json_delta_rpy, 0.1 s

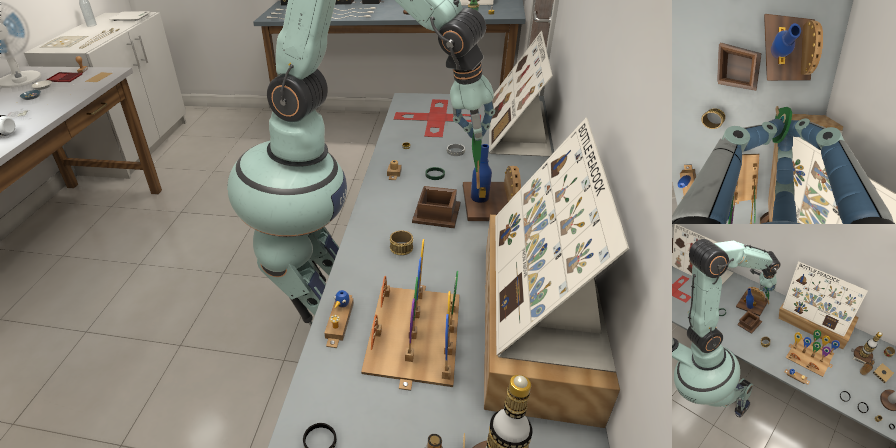R 425 -61 1068, 19 17 -97, 91 -39 11, 0, tips 0 -8 146, 6 5 145, -5 5 146. Base. Camera 400 -1211 1650, -23 77 -59, 97 23 -8

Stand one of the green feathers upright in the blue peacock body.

{"arm": {"position": {"x": 10.8, "y": 13.6, "z": -0.1}, "rotation": {"roll": 0.0, "pitch": 0.8, "yaw": 3.9}, "grip": 0.14}}
